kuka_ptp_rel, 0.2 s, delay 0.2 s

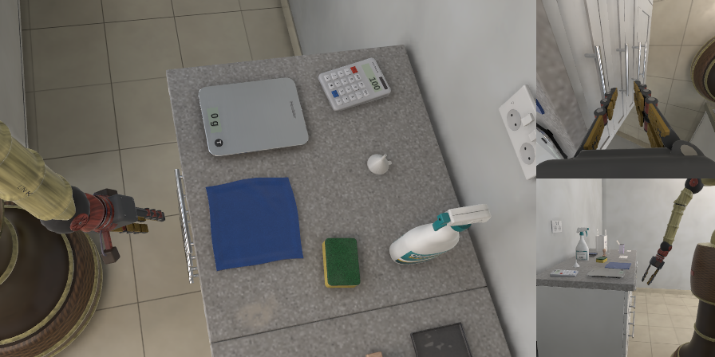R joints 20 -1 96 72 -60 -19 -52, 486 -87 195, 45 13 -89, -89 -2 -45, 34. Torso joints 333. Camera 535 -436 1315, 19 33 -92, 97 -20 12

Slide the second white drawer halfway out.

PTP_REL {A1 -2.21, A2 9.08, A3 -0.24, A4 -4.82, A5 12.84, A6 -6.55, A7 -10.67}
